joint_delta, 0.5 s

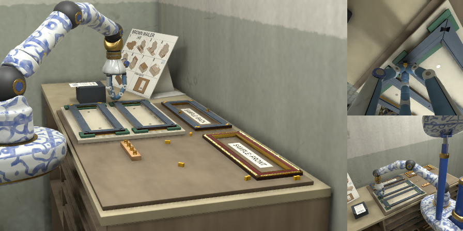R joints -40 51 12 62 -10 69 126, 472 426 67, -1 0 -100, 26 -97 0, 2, tips 0 -10 146, 7 6 147, -7 4 146. Torso joints 518. Base. Camera 28 -1766 554, 29 92 -25, 95 -30 0

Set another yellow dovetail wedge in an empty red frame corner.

R502501502504500491494498t499507496i492493495m506498497 B500500500
